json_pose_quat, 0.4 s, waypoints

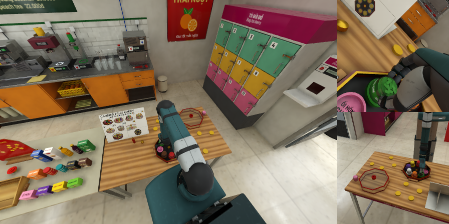R 519 -17 64, 0 0 -100, 100 -7 0, 40, tips 14 19 124, 21 75 125, 4 73 125. Base. Head -25 48. Camera 12 140 1066, 61 -28 -74, -42 -91 0
{"arm": {"position": [0.519, -0.017, 0.064], "rotation": [0.001, -0.733, -0.680, -0.001], "gripper": 0.040, "thumb": [0.014, 0.019, 0.124], "index": [0.021, 0.075, 0.125], "middle": [0.004, 0.073, 0.125]}, "base": [0.000, 0.000, 0.000], "head": [-0.433, 0.834]}

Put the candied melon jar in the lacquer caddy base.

{"arm": {"position": [0.519, -0.017, 0.065], "rotation": [0.001, -0.732, -0.681, -0.002], "gripper": 0.043, "thumb": [0.014, 0.016, 0.124], "index": [0.021, 0.077, 0.125], "middle": [0.004, 0.075, 0.125]}}
